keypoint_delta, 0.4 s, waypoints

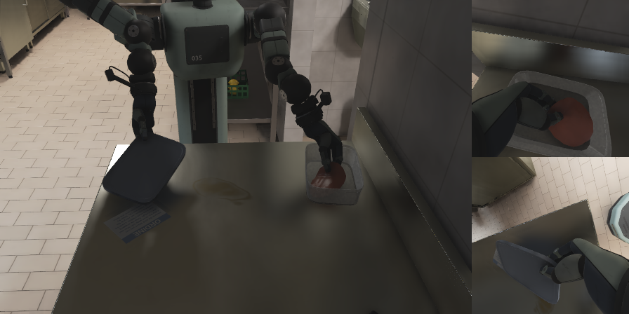R -218 515 851, 30 23 -93, -24 96 16, 0, tips 13 34 104, 17 45 105, 4 44 105, -10 41 101. L 219 555 784, -1 62 -78, -77 -50 -38, 6, tips 13 -28 104, 18 -47 105, 4 -46 105, -10 -41 102. Camera 1471, 0 55 83, 100 0 0

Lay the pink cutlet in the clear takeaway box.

R500500500t499525487i499482491m500499500r501496498 L500500500497497499504501502t500503500i500497500m500497500r500496500
